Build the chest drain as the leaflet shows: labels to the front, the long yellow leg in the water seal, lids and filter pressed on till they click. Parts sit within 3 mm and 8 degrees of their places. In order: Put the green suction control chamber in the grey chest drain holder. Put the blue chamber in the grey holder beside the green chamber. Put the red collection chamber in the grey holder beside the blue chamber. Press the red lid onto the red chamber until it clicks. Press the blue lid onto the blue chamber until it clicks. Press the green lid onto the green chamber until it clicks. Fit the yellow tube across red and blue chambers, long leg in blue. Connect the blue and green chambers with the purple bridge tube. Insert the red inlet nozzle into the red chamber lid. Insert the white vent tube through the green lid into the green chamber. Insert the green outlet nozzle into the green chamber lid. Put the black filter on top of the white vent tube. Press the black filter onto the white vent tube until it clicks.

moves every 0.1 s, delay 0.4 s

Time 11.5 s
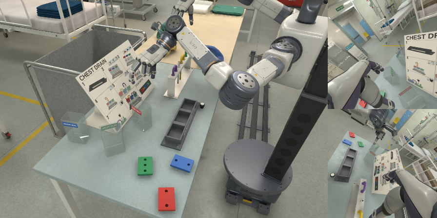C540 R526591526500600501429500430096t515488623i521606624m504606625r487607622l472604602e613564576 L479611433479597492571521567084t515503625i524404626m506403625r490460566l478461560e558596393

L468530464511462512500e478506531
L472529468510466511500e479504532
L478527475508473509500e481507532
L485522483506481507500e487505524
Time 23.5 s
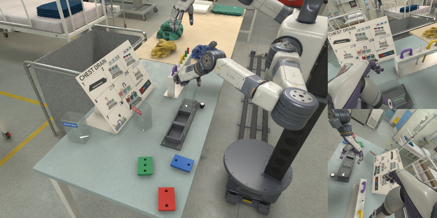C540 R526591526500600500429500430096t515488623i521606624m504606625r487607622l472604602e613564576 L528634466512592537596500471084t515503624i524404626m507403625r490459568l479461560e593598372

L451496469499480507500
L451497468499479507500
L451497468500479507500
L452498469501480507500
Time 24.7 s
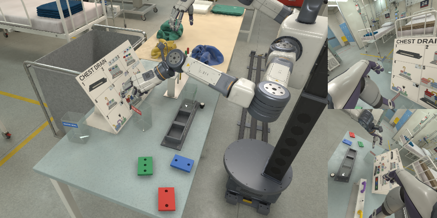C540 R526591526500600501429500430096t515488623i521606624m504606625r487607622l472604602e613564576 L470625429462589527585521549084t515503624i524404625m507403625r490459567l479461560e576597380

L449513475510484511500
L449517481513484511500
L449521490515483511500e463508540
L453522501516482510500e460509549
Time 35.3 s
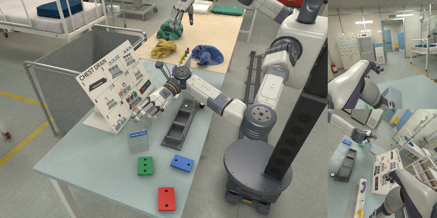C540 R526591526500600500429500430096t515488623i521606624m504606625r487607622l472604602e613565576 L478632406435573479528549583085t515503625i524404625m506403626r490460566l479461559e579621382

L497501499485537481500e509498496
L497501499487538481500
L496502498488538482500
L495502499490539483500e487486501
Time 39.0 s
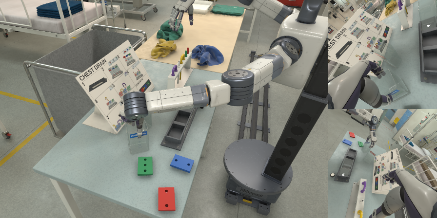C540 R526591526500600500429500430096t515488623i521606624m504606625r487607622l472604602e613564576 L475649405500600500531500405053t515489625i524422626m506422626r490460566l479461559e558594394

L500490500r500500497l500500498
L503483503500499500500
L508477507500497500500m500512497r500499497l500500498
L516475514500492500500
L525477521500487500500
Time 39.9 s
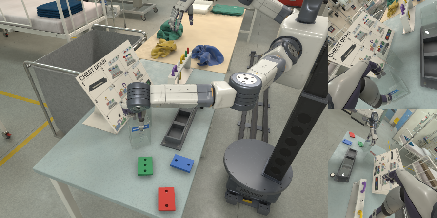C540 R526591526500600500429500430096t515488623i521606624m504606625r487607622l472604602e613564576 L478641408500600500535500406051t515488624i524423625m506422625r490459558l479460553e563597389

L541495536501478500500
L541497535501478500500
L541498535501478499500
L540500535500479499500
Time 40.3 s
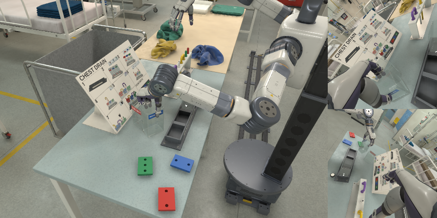C540 R526591526500600500429500430096t515488623i521606624m504606625r487607622l472604602e613564576 L491635419499600499559500419051t515488624i524423625m506422625r490458557l478459551e577614381

L537501532500481499500
L532504527501483499500
L524507521501487499500
L516509514501491499500
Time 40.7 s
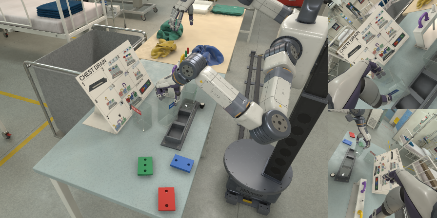C540 R526591526500600500429500430096t515488623i521606624m504606625r487607622l472604602e613564576 L508634433499600499580501441051t515488624i524423625m506422625r490457556l478458551e587624379

L509508508
L504505503500498500500
L501501501500500500500
hold
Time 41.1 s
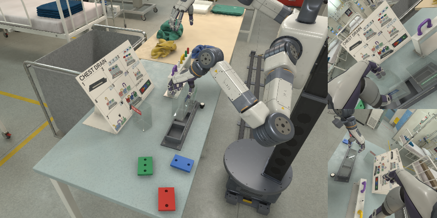C540 R526591526500600500429500430096t515488623i521606624m504606625r487607622l472604602e613564576 L521635444499600500592500461051t515488624i524423625m506422626r490457556l478458551e590626379

hold
L499504499500499500500
L500508499e505499498
hold
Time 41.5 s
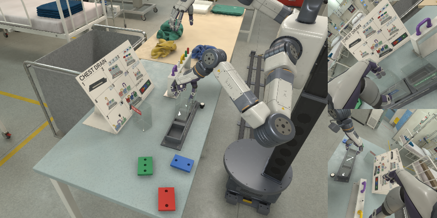C540 R526591526500600500429500430096t515488623i521606624m504606625r487607622l472604602e613564576 L523637446500600500594500465051t515488624i524423625m506422625r490457556l478458551e591627378

L500502500
hold
hold
hold
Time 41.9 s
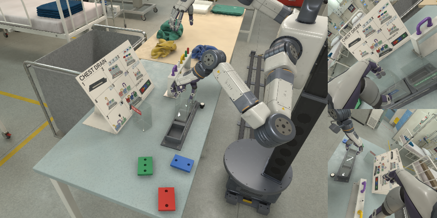C540 R526591526500600500429500430096t515488623i521606624m504606625r487607622l472604602e613564576 L523639446500600500594500466051t515488624i524423625m506422625r490457556l478458551e592627378

L501500500
L501501500
L501503500
L500505500
L500507500
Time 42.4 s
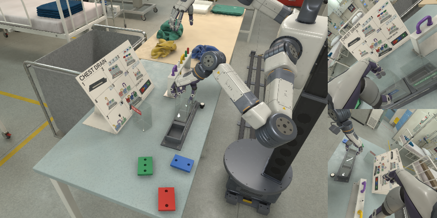C540 R526591526500600500429500430096t515488623i521606624m504606625r487607622l472604602e613564576 L523640446500600500594500466051t515488624i524423625m506422625r490457556l478458551e592626378

L500509500
L500511500
L500513500
L500511500
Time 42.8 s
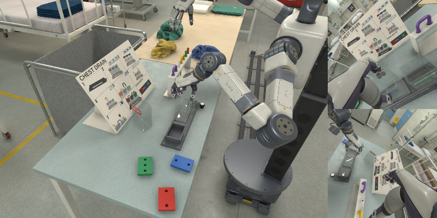C540 R526591526500600500429500430096t515488623i521606624m504606625r487607622l472604602e613564576 L523641446500600500594500466051t515488624i524423625m506422625r490457556l478458551e593627378

L501509500
hold
L500502500
L500500500
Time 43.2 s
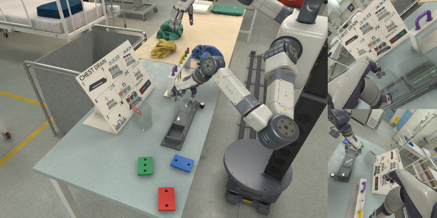C540 R526591526500600500429500430096t515488623i521606624m504606625r487607622l472604602e613564576 L523645446500600500594500466051t515488624i524423625m506422625r490457556l478458551e595628378

hold
hold
hold
hold
hold
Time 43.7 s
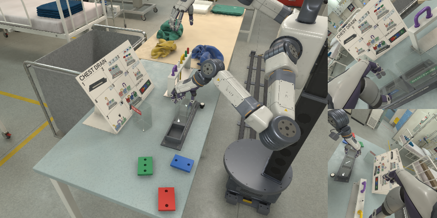C540 R526591526500600500429500430096t515488623i521606624m504606625r487607622l472604602e613564576 L523647446500600500594500466051t515488624i524423625m506422625r490457556l478458551e596629378

L500501500
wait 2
Lt501488499i499506499m500506499
Lt501500500i500501500m500501500
Lt500502500i500498500m500498500
Lt500504500i500496500m500496500
Lt500509500i500488500m500488500r500501502l500501501
Lt500515500i500482500m500483500r500503503l501503503
Lt500510500i500487500r500502506l500501504
Lr500501504l501501503
Lr500500503l501500506
Lr500500502
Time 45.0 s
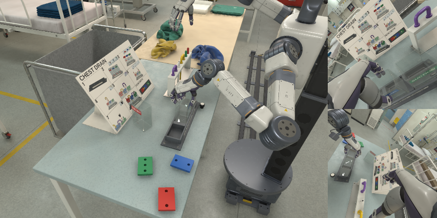C540 R526591526500600500429500430096t515488623i521606624m504606625r487607622l472604602e613564576 L523648446500600500594500466062t515493624i524417626m506417626r490458556l478458551e596629378

L500497500r500500502
L500490500r500500502
L500482500r500500502
L500473500r500500502
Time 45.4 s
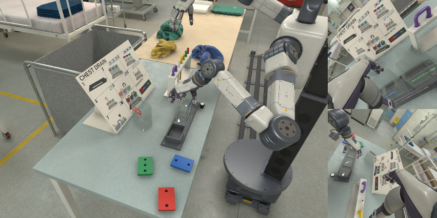C540 R526591526500600500429500430096t515488623i521606624m504606625r487607622l472604602e613564576 L523648446500600500594500466085t515503624i524404626m506403626r490460562l479461556e596629378

L497468498500504500500
L491464493500512501500
L484469487501522502500
L477480482502531503500e494497501
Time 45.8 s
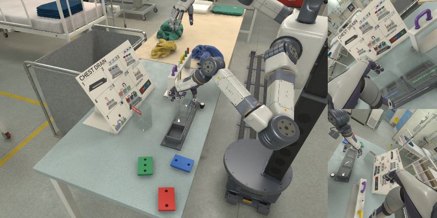C540 R526591526500600500429500430096t515488623i521606624m504606625r487607622l472604602e613564576 L523644446500600500594500466085t515503624i524404626m506403626r490460564l479461559e594628378

L472492480502537503500e492495501
L470500479502540504500e488492502
L470503482501540505500
L470504485501539506500
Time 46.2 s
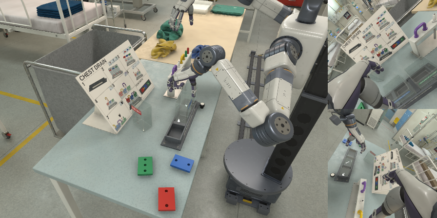C540 R526591526500600500429500430096t515488623i521606624m504606625r487607622l472604602e613564576 L520631443498600500588502452085t515503624i524404626m506403626r490460566l479460559e589626379

L470504490500539506500
L469505495500540507500
L468504500499540507500
L468504503499539507500m500501500
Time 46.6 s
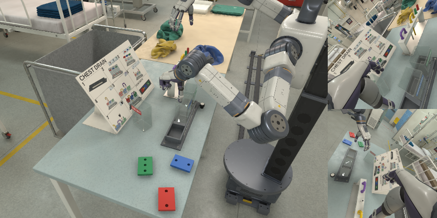C540 R526591526500600501429500430096t515488623i521606624m504606625r487607622l472604602e613564576 L508629436495600505552507415085t515503624i524404626m506403626r490460566l479460559e584623380

L468504506498538508500
L467505508498538509500e454438546
L469507510498535508500
L473510511499531507500
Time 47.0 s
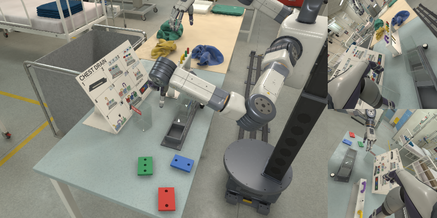C540 R526591526500600501429500430096t515488623i521606624m504606625r487607622l472604602e613564576 L496631434491599509499509400085t515503624i524404626m506403626r490460566l479460559e571608384

L479512509499523506500
L487513505499515504500
L494511502499508502500
hold
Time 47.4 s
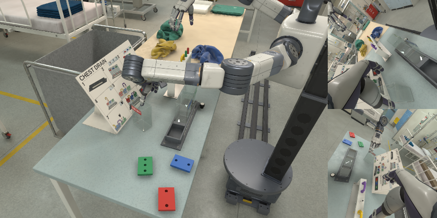C540 R526591526500600501429500430096t515488623i521606624m504606625r487607622l472604602e613564576 L484633436487598513449504414084t515503624i524404626m506404626r490460566l479460559e553585401

hold
hold
L500505500500500501500t500495500i500504500m500504500
L499510500
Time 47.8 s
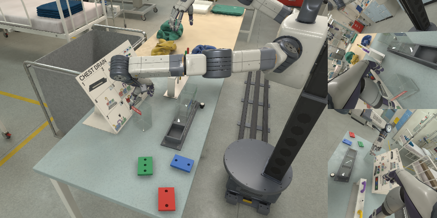C540 R526591526500600501429500430096t515488623i521606624m504606625r487607622l472604602e613564576 L477638439485598515430500428084t515503624i524404626m506404626r490460566l479460559e544584415

L499513499t500495500i500504500m500504500
L499514500t500495500i500504500m500505500
L500515500t500495500i500504500
L500516500t500495500i500504500m500505500
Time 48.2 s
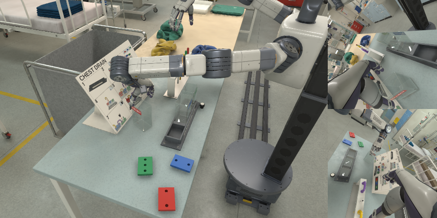C540 R526591526500600500429500430096t515488623i521606624m504606625r487607622l472604602e613564576 L477639439484598515430500429080t515501625i524406626m506406626r490460566l479460559e544584415

L500514500t500496500i500504500m500505500
L499512501t500496500i500504500m500505500e497496508
L500507500501500500500t500496500i500504500m500505500e498497505
L499502500t500496500i500505500m500505500
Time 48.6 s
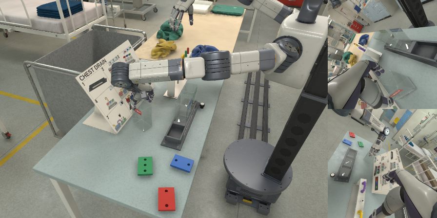C540 R526591526500600500429500430096t515488623i521606624m504606625r487607622l472604602e613564576 L477645439484598515430500429068t515495624i524411626m506411626r490460566l479460559e543586415

Lt500496500i500505500m500505500
Lt500496500i500505500m500505500
Lt500501500i500505500m500501500
Lt500499500i500501500m500501499
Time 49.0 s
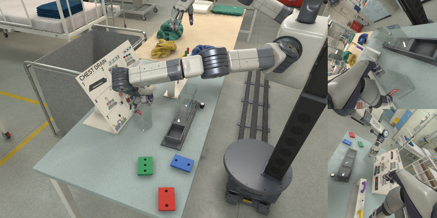C540 R526591526500600500429500430096t515488623i521606624m504606625r487607622l472604602e613564576 L477649439484597516430500429058t515490624i524416626m506418626r490460566l479460559e542586417

Lt500491499i500503499m500505498r500500499l500500499
Lt501481498i499506499m500508498r500500497l500500497
Lt501476497i499510499m500511498
Lt501478497r500500497
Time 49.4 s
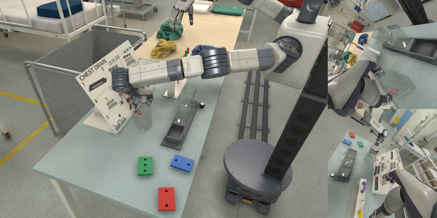C540 R526591526500600500429500430096t515488623i521606624m504606625r487607622l472604602e613564576 L477649439484597516430500429054t515490625i524421626m506420626r490460566l479460559e542586417

Lt501478496i499512498m500513497r500500497l501499498
L500497500l501499498
L501491499r500500497l500499498
L503483496499494499500
L508479490499485498500t501477496i499510499m499511497r500499497l500500498
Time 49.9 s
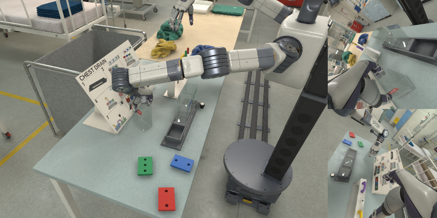C540 R526591526500600500429500430096t515488623i521606624m504606625r487607622l472604602e613564576 L477649439484597516430500429051t515487624i524421625m506421625r491460562l479460557e542586417

L513479483499475496500
L517482477500468495500l500499498e538510444
L519485475499464494500r499499499l500499498e544535441
L519487476499462495500
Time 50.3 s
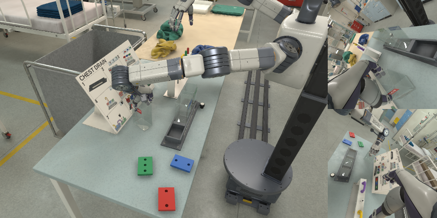C540 R526591526500600500429500430096t515488623i521606624m504606625r487607622l472604602e613564576 L477646439484598515431500427051t515487624i524422625m507422625r491460559l479459554e543584415

L520488479498460496500
L522488484498460498500r500499499
L525488487497459499500e535564486
L527488489497459499500e533548491
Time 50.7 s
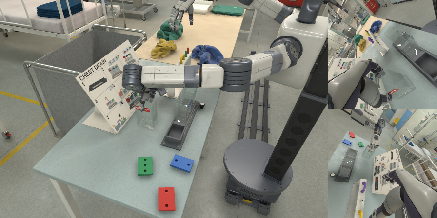C540 R526591526500600500429500430096t515488623i521606624m504606625r487607622l472604602e613564576 L483639430486599508465502406051t515487624i523422625m506422625r490459557l478459552e557587395

L529489493497459500500e531536493
L530488498497459501500
L532491502497460502500e527520494
L532494505497461504500e526514494
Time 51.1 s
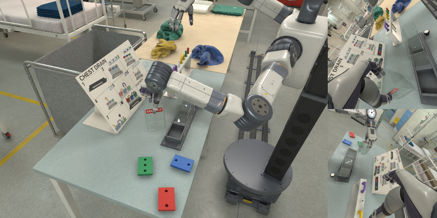C540 R526591526500600500429500430096t515488623i521606624m504606625r487607622l472604602e613565576 L492634423487599498519500402051t515487624i523422625m506422625r490458556l478458551e573615384

L530502506497465504500
L525512505497471503500
L516519503498480502500
L508520502499490501500
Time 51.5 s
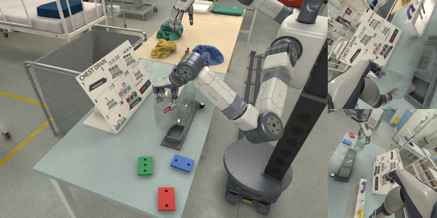C540 R526591526500600500429500430096t515488623i521606624m504606625r487607622l472604602e613564576 L504630421490599487569497428051t515487624i523422625m506422625r490458556l478458551e585628381

L503514501500496500500
L501507500
hold
hold
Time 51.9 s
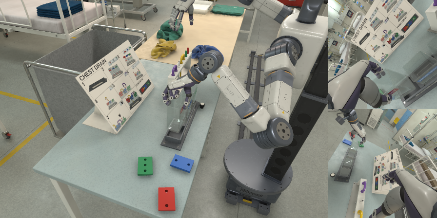C540 R526591526500600500429500430096t515488623i521606624m504606625r487607622l472604602e613564576 L514634422492597479592500461051t515487624i523422625m506422625r490458556l478458551e593633380

hold
L499504501
L498508501500501500500
hold
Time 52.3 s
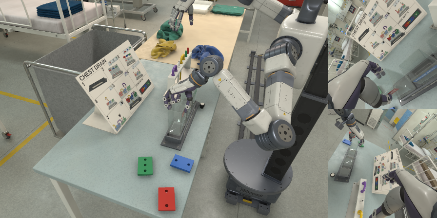C540 R526591526500600500429500430096t515488623i521606624m504606625r487607622l472604602e613564576 L515637422492597479594500465051t515487624i523422625m506422625r490458556l478458551e595634381

L499503500
hold
hold
hold
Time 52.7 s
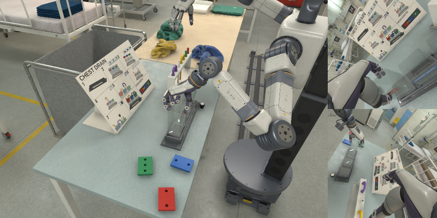C540 R526591526500600500429500430096t515488623i521606624m504606625r487607622l472604602e613564576 L514639422492597479593500464051t515487624i523422625m506422625r490458556l478458551e595635381

L500501500500500501500
L500504500
L501507499
L501509499t500477496r500499500
L501512500
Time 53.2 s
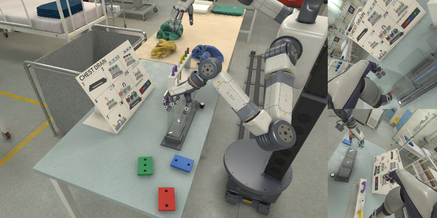C540 R526591526500600500429500430096t515488623i521606624m504606625r487607622l472604602e613564576 L514640422492597479593500464051t515487624i523422625m506422625r490458556l478458551e596635381

L500513501
L500512500
L500509500
L500505500
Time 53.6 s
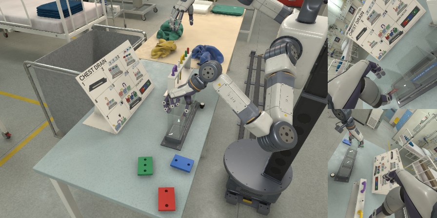C540 R526591526500600500429500430096t515488623i521606624m504606625r487607622l472604602e613564576 L514643422491597479593500464051t515487624i523422625m506422625r490457556l478458551e598636381

hold
hold
Lt500488499i500505499m500506499
L500500500t500499500i500501500m500501500
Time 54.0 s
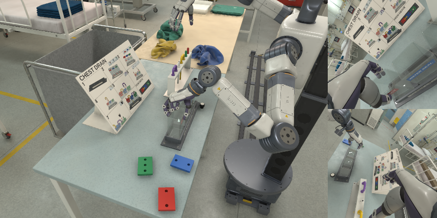C540 R526591526500600500429500430096t515488623i521606624m504606625r487607622l472604602e613564576 L514647422491597479593500464051t515487624i523422625m506422625r490457556l478458551e600638381

Lt500502500i500498500m500498500
Lt500504500i500496500m500496500
Lt500509500i500489500m500489500r500501502l500501501
Lt500513500i500486500m500486500r500502504l501503503
Lt500509500i500490500m500490500r500501503l500502505
Lt500504500r500501506l500501503
Ll500500502
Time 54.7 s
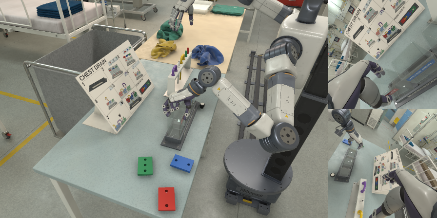C540 R526591526500600500429500430096t515488623i521606624m504606625r487607622l472604602e613564576 L514647422491597479593500464058t515491624i524418625m506418625r490457556l478458551e600638381

Lt500499500r500501505l501500502
L500497500r500500502
L500491500r500500502l500500502
L500481500l500500502
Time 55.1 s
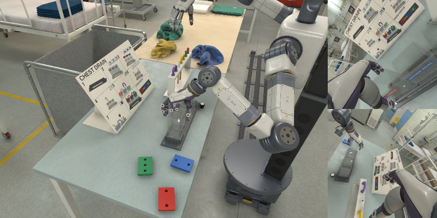C540 R526591526500600500429500430096t515488623i521606624m504606625r487607622l472604602e613564576 L514647422491597479593500464080t515501624i524406625m506406625r490459562l478461555e600638381

L500472500e486487497
L500463500l500500502e481483497
L500454500e476479498
L500448500e472476499
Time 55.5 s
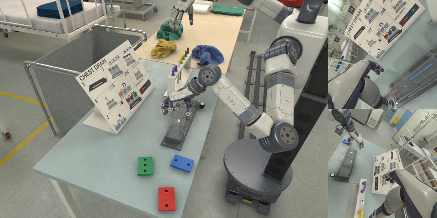C540 R526591526500600500429500430096t515488623i521606624m504606625r487607622l472604602e613564576 L514645422491597479593500464079t515500624i524406625m506406625r490460565l479461558e599638381

L500446500e471473500
L500450500
L500457500
L500467500
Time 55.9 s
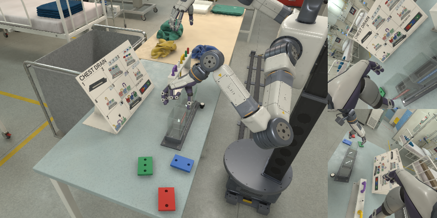C540 R526591526500600500429500430096t515488623i521606624m504606625r487607622l472604602e613564576 L514629422491597479593501464079t515500624i524406625m506406625r490460566l478461560e592632380

L500476500
L499485500
hold
hold
